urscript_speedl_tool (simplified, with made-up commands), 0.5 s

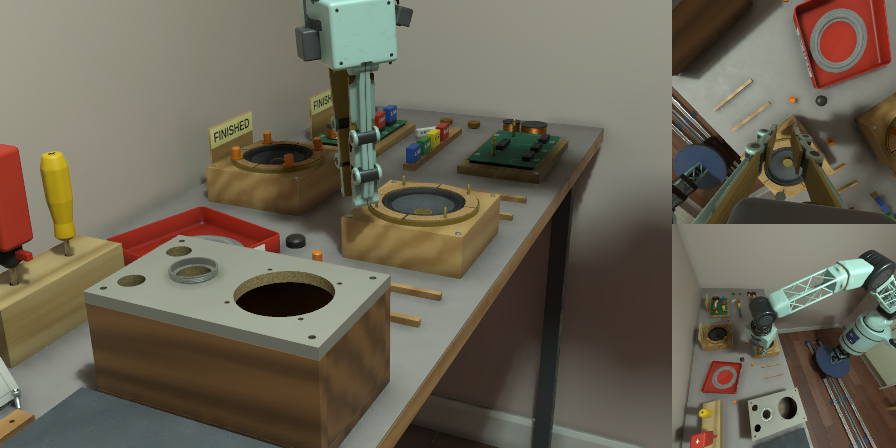R 22 352 1012, 6 100 4, -33 -2 94, 29. Camera 1316, -1 38 93, 100 2 0

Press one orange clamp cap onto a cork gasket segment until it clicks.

speedl(in_tool([0.104, 0.020, 0.091, 0.07, 0.09, 0.48]), a=5)
rq_move(213)
